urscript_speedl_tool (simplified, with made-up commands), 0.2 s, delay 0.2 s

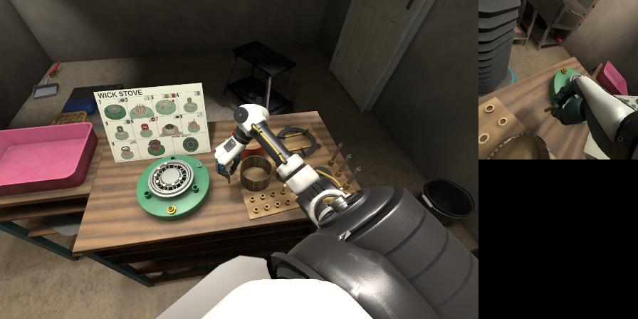R -38 636 440, -3 100 -5, -85 -5 -52, 1, tips 15 37 124, 23 54 125, 7 52 125, -10 42 56, -22 41 51. Base. Head -39 52. Camera 775, 0 79 62, 100 0 0

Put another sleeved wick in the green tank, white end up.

speedl(in_tool([-0.127, 0.220, -0.038, 0.00, -0.05, 0.68]), a=5)
rq_move(253)
set_thumb([0.000, 0.000, 0.000])
set_index([0.000, 0.000, 0.000])
set_middle([0.000, 0.000, 0.000])
set_ring([0.000, 0.000, 0.000])
set_little([0.000, 0.000, 0.000])
set_base([0.000, 0.000, 0.00])
set_head([0.00, 0.00])
